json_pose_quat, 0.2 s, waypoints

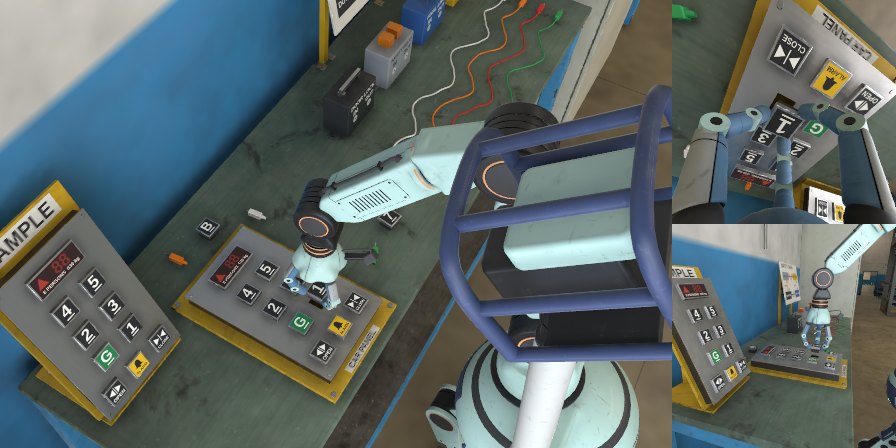R 364 77 85, 1 0 -100, 1 100 0, 38, tips 0 -26 145, 24 13 146, -25 14 146. Base. Camera 11 674 1263, 28 -51 -81, -86 -50 2
{"arm": {"position": [0.364, 0.077, 0.085], "rotation": [0.003, 0.004, 1.000, 0.002], "gripper": 0.038, "thumb": [0.000, -0.026, 0.145], "index": [0.024, 0.013, 0.146], "middle": [-0.025, 0.014, 0.146]}, "base": [0.000, 0.000, 0.000]}

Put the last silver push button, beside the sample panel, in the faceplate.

{"arm": {"rotation": [0.002, 0.005, 1.000, -0.002], "gripper": 0.024, "thumb": [0.000, -0.018, 0.143], "index": [0.011, 0.008, 0.141], "middle": [-0.012, 0.009, 0.141]}}
